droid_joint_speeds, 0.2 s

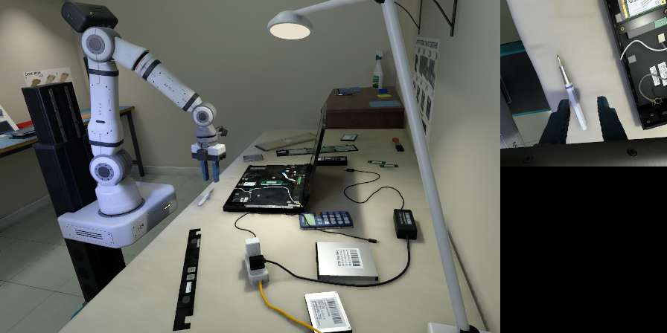R joints -20 5 132 -1 45 -64, 386 116 76, -2 -2 -100, 99 -10 -2, 32. Torso joints 325. Base. Camera 962 -798 505, -39 85 -35, 92 39 -9

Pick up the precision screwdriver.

[0.13, -0.21, 0.27, 0.05, -0.18, -0.76, 0.71, 0.000, 0.000, 0.000, 0.00]
